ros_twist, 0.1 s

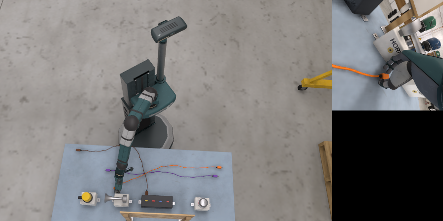R 427 -519 858, -12 -27 -96, 82 -57 5, 30, tips 15 23 124, 24 70 125, 6 64 125. Base. Camera 877 -537 3116, -31 27 -91, 56 83 5

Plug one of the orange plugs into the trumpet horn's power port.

twist: {linear: {x: 0.005, y: 0.005, z: -0.013}, angular: {x: 0.00, y: 0.00, z: 0.00}}
gripper: {position: 0.022}
thumb: {thumb_x: 0.000, thumb_y: 0.000, thumb_z: 0.000}
index: {index_x: 0.000, index_y: -0.013, index_z: 0.000}
middle: {middle_x: 0.000, middle_y: -0.010, middle_z: 0.000}
cmd_vel: {linear: {x: 0.000, y: 0.000}, angular: {z: 0.00}}
